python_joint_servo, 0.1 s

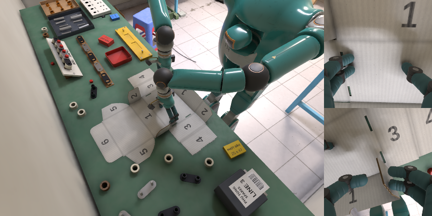R joints 96 50 -84 97 -87 77 -5, 477 -109 73, 3 2 -100, -31 -95 -2, 30, tips 0 -24 130, 12 23 131, -12 23 131. L joints 92 21 -78 50 -89 85 -43, 556 30 20, -7 2 -100, -1 -100 -2, 80, tips 0 49 145, 12 -48 147, -12 -48 147. Torso joints 476. Base. Camera 842 424 751, -32 -48 -82, -83 56 -1
right.servo_j([1.672, 0.869, -1.470, 1.689, -1.515, 1.346, -0.090])
right.gripper.move(0.030)
right.move_thumb(0.000, -0.024, 0.130)
right.move_index(0.012, 0.023, 0.131)
right.move_middle(-0.012, 0.023, 0.131)
left.servo_j([1.608, 0.364, -1.362, 0.876, -1.555, 1.485, -0.747])
left.gripper.move(0.080)
left.move_thumb(0.000, 0.049, 0.145)
left.move_index(0.012, -0.048, 0.147)
left.move_middle(-0.012, -0.048, 0.147)
torso.move(0.476)
base.move(0.000, 0.000, 0.000)

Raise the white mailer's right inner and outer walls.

right.servo_j([1.667, 0.976, -1.447, 1.703, -1.467, 1.325, -0.265])
right.move_thumb(0.000, -0.025, 0.129)
right.move_index(0.012, 0.022, 0.131)
left.servo_j([1.576, 0.353, -1.356, 0.843, -1.541, 1.465, -0.785])
left.gripper.move(0.076)
left.move_thumb(0.000, 0.049, 0.146)
left.move_index(0.012, -0.041, 0.149)
